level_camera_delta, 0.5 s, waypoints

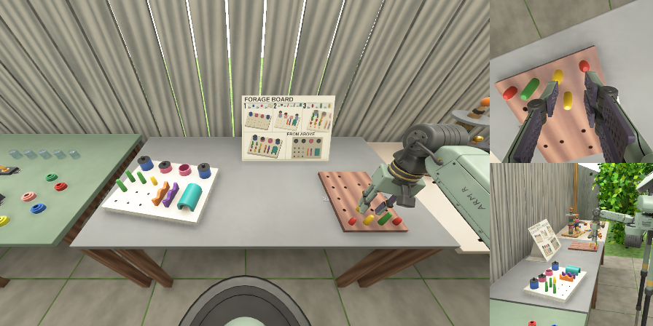R 385 446 288, -1 100 0, -94 -1 35, 33. Base. Head 0 42. Camera 554, 0 67 74, 100 0 0

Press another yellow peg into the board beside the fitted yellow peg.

R524516497500499499500 B500500500 E501500
